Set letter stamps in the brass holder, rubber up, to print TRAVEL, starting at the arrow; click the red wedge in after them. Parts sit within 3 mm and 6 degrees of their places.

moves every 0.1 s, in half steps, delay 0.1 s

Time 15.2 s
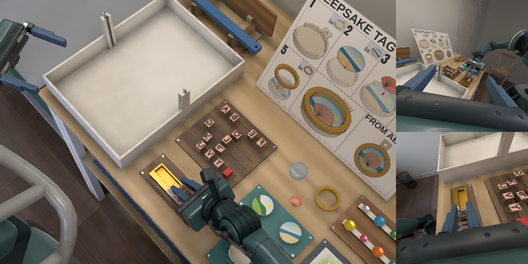C563 R493758350444559558572501569019e564710257 L429710394594507466466501406110e346730348

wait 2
R502504499
R502510496
R504512495
R503512498
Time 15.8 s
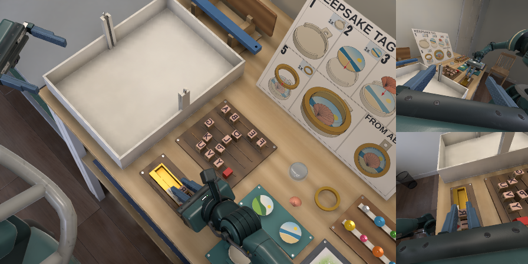C563 R493759350444559558572501569019e564710257 L429710394594507466466501406110e346730348

R503510498
R503508498
R503508498
R500510497
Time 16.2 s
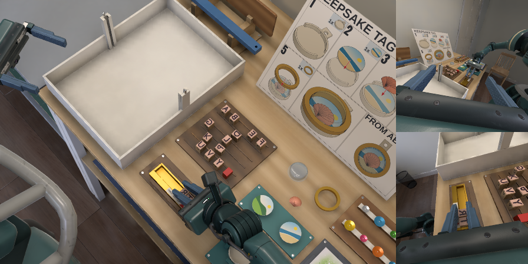C563 R494761349444559558572501569019e564710257 L429710394594507466466501406110e346730348

hold
R502504499500500500500
hold
R502502499
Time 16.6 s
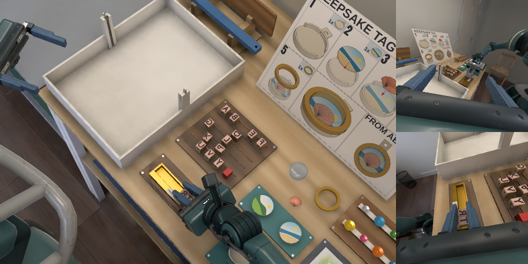C563 R494762349444558558572500569019e564710257 L429710394594507466466501406110e346730348

R502502499500500500511
hold
hold
hold
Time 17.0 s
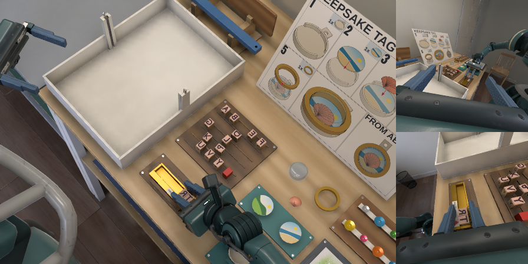C563 R494762349444558559572501569029e564710256 L429710394594507466466501406110e346730348

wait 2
R500492500
R498484501
R501476504
R505472511
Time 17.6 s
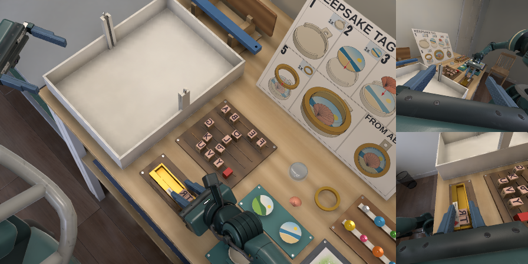C563 R494761349444558559572500569030e564709256 L429710394594507466466501406110e346730348

R514478534
R525486559e496522532
R534494582e492534547
R543500597503500500500
